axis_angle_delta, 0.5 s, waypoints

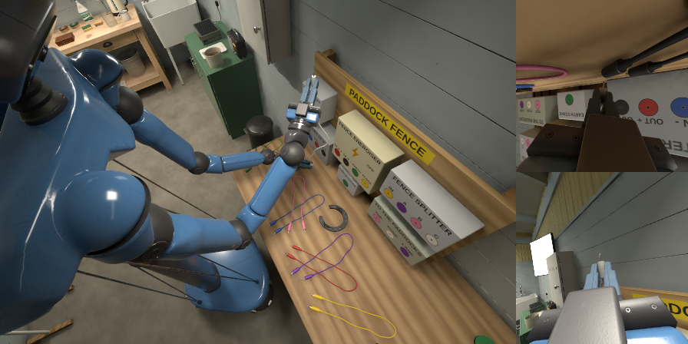R 626 45 552, 66 59 46, 67 -74 0, 11. L 656 84 45, 81 -35 -47, 50 82 26, 10. Base. Camera 279 -476 1024, 12 55 -83, 90 -41 -15

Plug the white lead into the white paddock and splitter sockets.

right position: -3.2 0.3 -9.4; rotation: -0.42 0.78 0.46 24.1; gripper: 0.0
left position: -5.7 0.2 8.3; rotation: 0.65 -0.42 -0.64 32.7; gripper: 0.0
base: 0.0 0.0 0.0
